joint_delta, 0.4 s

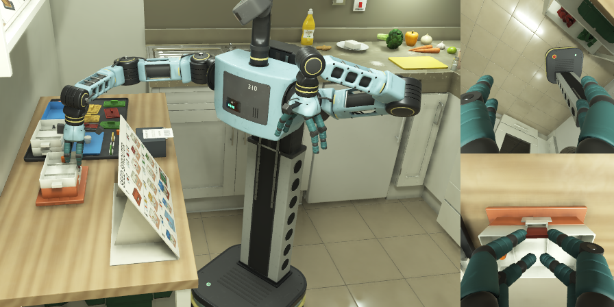R joints 82 56 -80 81 -102 89 154, 559 -366 113, 10 -8 -99, 64 77 0, 25, tips 19 -21 131, 19 21 131, -19 11 128, -19 -9 128. L joints 34 110 7 132 -47 107 -51, 260 310 325, 0 0 -100, -8 -100 0, 112, tips 19 66 131, 19 -66 131, -19 -66 131, -19 66 131. Torso joints 704. Base. Camera 1303 895 927, -68 -54 -49, -64 77 4

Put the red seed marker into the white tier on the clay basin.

R489494495488495489496485t500508498i500488496m500500500r500500500 B500500500
